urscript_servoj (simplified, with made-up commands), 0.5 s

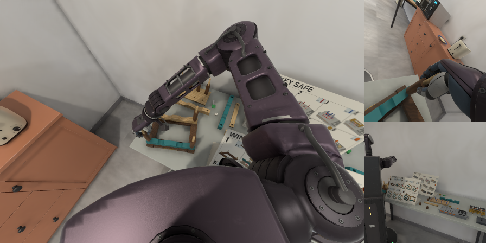R joints 94 15 -124 113 70 -20 14, 344 100 140, -2 3 -100, -6 100 3, 17, tips 13 25 104, 20 55 106, 5 54 105, -8 35 47, -18 35 42. Torso joints 722. Base. Camera 113 -16 643, 44 -10 -89, -23 -97 0
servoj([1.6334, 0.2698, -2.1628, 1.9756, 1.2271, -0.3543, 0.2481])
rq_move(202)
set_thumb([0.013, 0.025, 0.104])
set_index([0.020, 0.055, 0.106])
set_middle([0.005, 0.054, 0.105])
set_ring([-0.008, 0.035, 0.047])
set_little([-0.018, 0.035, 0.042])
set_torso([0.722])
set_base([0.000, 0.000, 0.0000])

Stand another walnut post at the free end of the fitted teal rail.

servoj([1.5929, 0.2679, -2.1659, 1.9531, 1.1899, -0.3539, 0.2518])
rq_move(249)
set_thumb([0.014, 0.034, 0.102])
set_index([0.019, 0.049, 0.104])
set_middle([0.005, 0.051, 0.103])
set_ring([-0.008, 0.036, 0.047])
